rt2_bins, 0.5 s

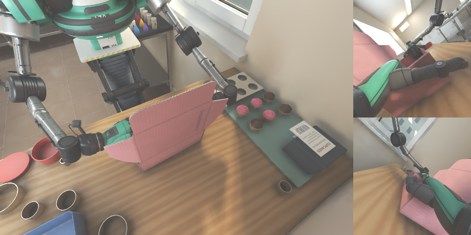R 473 -44 876, 1 56 -83, -7 83 56, 0, tips 49 81 74, 19 29 85, 5 32 82, -9 27 86, -40 123 85. L 527 106 876, 1 -58 -81, 4 81 -58, 15, tips 120 -1 48, 20 -31 80, 5 -31 80, -14 -29 80, -40 -123 85. Base. Camera 809 -62 1397, -52 28 -81, 48 88 0

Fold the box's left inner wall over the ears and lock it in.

0 129 128 128 128 128 128 255 128 128 128 128 128 128 128 128 128 128 128 128 128 128 128 129 128 128 128 128 128 214 128 128 128 128 128 126 128 128 124 128 128 127 128 128 128 130 128 128
